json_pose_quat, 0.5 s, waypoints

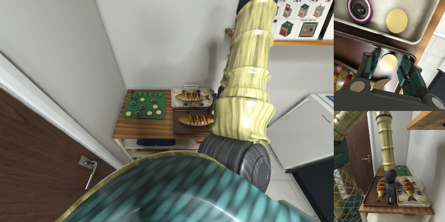R 322 -762 29, 1 0 -100, -65 -76 0, 56. Base. Head -40 51. Camera 109 -55 790, 49 -41 -77, -65 -76 0
{"arm": {"position": [0.322, -0.762, 0.029], "rotation": [0.000, 0.937, -0.349, 0.004], "gripper": 0.056}, "base": [0.000, 0.000, 0.000], "head": [-0.702, 0.881]}

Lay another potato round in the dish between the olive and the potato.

{"arm": {"position": [0.368, -0.708, 0.081], "rotation": [0.001, 0.937, -0.349, 0.005]}}
